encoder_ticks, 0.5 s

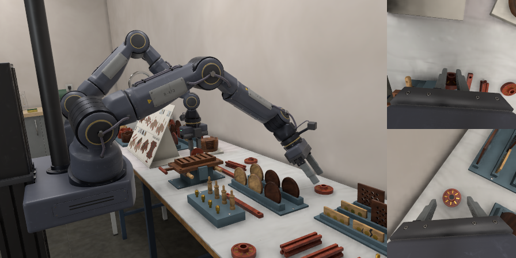R joints -4 73 -18 51 -47 42 84, 720 -317 53, 34 -46 -82, -81 -58 0, 76. L joints -12 51 -8 94 -22 40 114, 501 141 69, 0 0 -100, 100 0 0, 21. Torso joints 563. Base. Camera -44 -1048 440, 41 89 -20, 90 -43 -8
2006,2881,1841,2629,1518,2531,3003,76,1910,2628,1958,3117,1798,2504,3347,21,563,0,0,2048

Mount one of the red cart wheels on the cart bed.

2006,2881,1842,2628,1519,2533,3002,76,1913,2648,1953,3117,1795,2482,3348,0,563,0,0,2048
